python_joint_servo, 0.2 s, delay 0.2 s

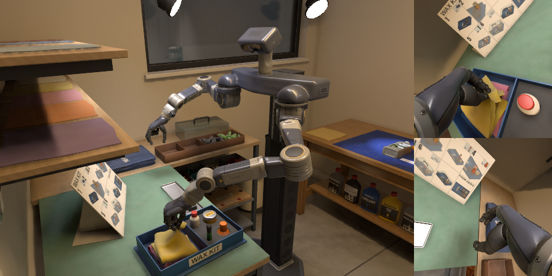R joints 94 94 -97 118 61 -58 55, 416 -400 1013, 0 0 -100, 93 -37 0, 50, tips 15 14 124, 23 79 126, 6 79 125, -9 41 66, -21 39 59. L joints 44 76 -102 76 81 -36 -3, 591 156 891, 2 -2 -100, -80 61 -3, 0, tips 14 -40 125, 27 -48 125, 6 -52 126, -10 -43 56, -22 -42 51. Torso joints 617. Base. Camera 955 988 1576, -49 -80 -35, -85 53 -3
right.servo_j([1.645, 1.644, -1.686, 2.053, 1.060, -1.010, 0.969])
right.gripper.move(0.050)
right.move_thumb(0.015, 0.014, 0.124)
right.move_index(0.023, 0.079, 0.126)
right.move_middle(0.006, 0.079, 0.125)
right.move_ring(-0.009, 0.041, 0.066)
right.move_little(-0.021, 0.039, 0.059)
left.servo_j([0.762, 1.330, -1.789, 1.331, 1.410, -0.631, -0.048])
left.gripper.move(0.000)
left.move_thumb(0.014, -0.040, 0.125)
left.move_index(0.027, -0.048, 0.125)
left.move_middle(0.006, -0.052, 0.126)
left.move_ring(-0.010, -0.043, 0.056)
left.move_little(-0.022, -0.042, 0.051)
torso.move(0.617)
base.move(0.000, 0.000, 0.000)

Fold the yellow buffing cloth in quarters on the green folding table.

right.servo_j([1.645, 1.646, -1.682, 2.053, 1.063, -1.011, 0.967])
right.gripper.move(0.046)
right.move_thumb(0.015, 0.018, 0.124)
right.move_index(0.023, 0.076, 0.126)
right.move_middle(0.006, 0.076, 0.125)
left.servo_j([0.762, 1.334, -1.786, 1.334, 1.412, -0.634, -0.046])
left.move_thumb(0.018, -0.072, 0.110)
left.move_index(0.020, -0.036, 0.119)
left.move_middle(0.005, -0.037, 0.118)
torso.move(0.616)
